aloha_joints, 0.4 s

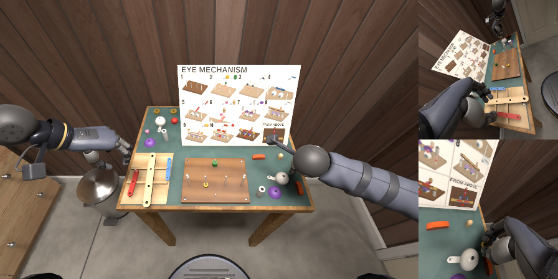R joints 36 58 -62 128 21 -99 101, 433 -283 918, 0 0 -100, 75 -66 0, 8, tips 15 35 124, 23 59 125, 6 57 125, -10 41 60, -21 40 54. L joints 75 86 -83 130 96 -49 -20, 387 252 1033, 0 0 -100, -50 86 0, 25, tips 15 -27 124, 23 -67 125, 7 -67 126, -10 -40 66, -21 -39 60. Torso joints 768. Base. Head 0 52. Camera 125 0 1472, 61 0 -79, 0 -100 0
[1.317, 1.496, -1.457, 2.274, 1.672, -0.857, -0.349, 0.27, 0.015, -0.027, 0.124, 0.023, -0.067, 0.125, 0.007, -0.067, 0.126, -0.010, -0.040, 0.066, -0.021, -0.039, 0.060, 0.635, 1.011, -1.084, 2.241, 0.369, -1.732, 1.766, 0.08, 0.015, 0.035, 0.124, 0.023, 0.059, 0.125, 0.006, 0.057, 0.125, -0.010, 0.041, 0.060, -0.021, 0.040, 0.054, 0.768, 0.000, 0.000, 0.000, 0.001, 0.909]

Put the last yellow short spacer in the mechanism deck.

[1.317, 1.496, -1.457, 2.274, 1.671, -0.856, -0.349, 0.27, 0.015, -0.026, 0.125, 0.023, -0.067, 0.125, 0.007, -0.067, 0.126, -0.010, -0.040, 0.066, -0.021, -0.039, 0.059, 0.720, 1.042, -1.155, 2.375, 0.404, -1.518, 1.420, 0.00, 0.016, 0.046, 0.121, 0.023, 0.054, 0.123, 0.006, 0.052, 0.123, -0.010, 0.042, 0.057, -0.021, 0.040, 0.052, 0.768, 0.000, 0.000, 0.000, 0.000, 0.907]
